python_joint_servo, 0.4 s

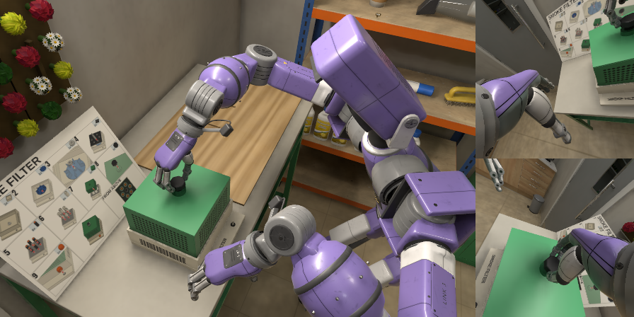R joints 135 28 -86 88 85 -67 27, 598 -12 209, 1 -1 -100, 82 58 0, 31, tips 14 24 124, 24 70 125, 6 70 125, -10 40 62. L joints 122 68 -68 120 73 -87 50, 503 253 202, 0 0 -100, -100 0 0, 96, tips 15 12 123, 21 -106 124, 4 -106 125, -13 -107 122. Torso joints 364. Base. Camera 536 566 882, -11 -69 -72, -99 11 4
right.servo_j([2.351, 0.495, -1.509, 1.531, 1.482, -1.173, 0.479])
right.gripper.move(0.031)
right.move_thumb(0.014, 0.024, 0.124)
right.move_index(0.024, 0.070, 0.125)
right.move_middle(0.006, 0.070, 0.125)
right.move_ring(-0.010, 0.040, 0.062)
left.servo_j([2.138, 1.180, -1.178, 2.092, 1.282, -1.520, 0.875])
left.gripper.move(0.096)
left.move_thumb(0.015, 0.012, 0.123)
left.move_index(0.021, -0.106, 0.124)
left.move_middle(0.004, -0.106, 0.125)
left.move_ring(-0.013, -0.107, 0.122)
torso.move(0.364)
base.move(0.000, 0.000, 0.000)

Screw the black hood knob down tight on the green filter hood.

right.servo_j([2.476, 0.279, -1.663, 1.497, 1.266, -1.573, 1.505])
right.gripper.move(0.016)
right.move_thumb(0.019, 0.055, 0.114)
right.move_index(0.022, 0.055, 0.121)
right.move_middle(0.006, 0.055, 0.120)
right.move_ring(-0.010, 0.040, 0.059)
left.servo_j([2.139, 1.179, -1.178, 2.090, 1.282, -1.520, 0.874])
